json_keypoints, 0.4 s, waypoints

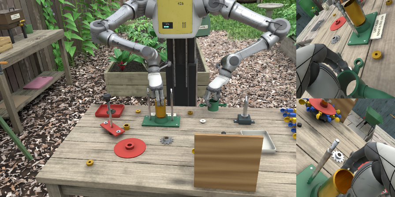R 600 -1 131, -1 3 -100, 97 26 0, 47, tips 13 18 134, 27 81 136, 7 81 135, -11 46 60. L 494 264 89, 0 0 -100, -77 64 0, 49, tips 13 -17 134, 27 -82 135, 7 -83 135, -11 -46 60. Base. Camera 1781 307 754, -86 -27 -44, -26 96 -7
{"right": {"points": [600.5, -4.7, 250.7, 567.4, -9.3, 130.7, 631.8, 8.1, 130.8], "thumb": [13.2, 18.0, 134.1], "index": [26.7, 80.9, 135.5], "middle": [7.4, 81.0, 135.4], "ring": [-10.8, 46.2, 59.9]}, "left": {"points": [493.5, 264.4, 208.6, 467.4, 286.6, 88.5, 520.5, 242.2, 88.7], "thumb": [13.0, -16.9, 134.0], "index": [26.6, -82.0, 135.2], "middle": [7.3, -82.5, 135.1], "ring": [-10.8, -46.4, 60.2]}, "base": [0.0, 0.0, 0.000]}

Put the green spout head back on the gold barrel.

{"right": {"points": [600.7, -4.1, 242.0, 574.9, -6.8, 122.0, 624.9, 6.8, 122.1], "thumb": [19.2, 64.0, 118.1], "index": [23.1, 56.3, 128.5], "middle": [6.4, 57.1, 126.3], "ring": [-10.8, 45.8, 60.3]}, "left": {"points": [493.5, 264.4, 210.0, 473.0, 281.7, 89.9, 514.5, 247.0, 90.0], "thumb": [17.1, -62.0, 118.9], "index": [22.9, -58.4, 129.2], "middle": [6.5, -58.9, 127.2], "ring": [-10.8, -45.9, 60.3]}, "base": [-0.1, 0.2, 0.000]}
